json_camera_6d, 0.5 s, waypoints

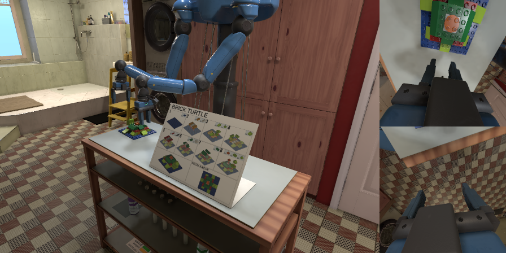R -455 -173 1543, -9 93 34, -71 18 -68, 94. L -252 -28 1315, -1 93 36, 71 -25 66, 35. Base. Camera 554, 0 -93 -36
{"right": {"position": [-0.455, -0.173, 1.543], "rotation": [0.697, 0.307, -0.647, -0.711, 0.181, -0.680], "gripper": 0.094}, "left": {"position": [-0.252, -0.028, 1.315], "rotation": [-0.705, -0.264, 0.658, 0.709, -0.251, 0.659], "gripper": 0.035}, "base": [0.000, 0.000, 0.000]}

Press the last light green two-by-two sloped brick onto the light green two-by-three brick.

{"right": {"position": [-0.455, -0.173, 1.543], "rotation": [0.697, 0.308, -0.647, -0.711, 0.181, -0.680], "gripper": 0.094}, "left": {"position": [-0.188, -0.035, 1.279], "rotation": [-0.706, -0.263, 0.658, 0.708, -0.252, 0.660], "gripper": 0.087}, "base": [0.000, 0.000, 0.000]}
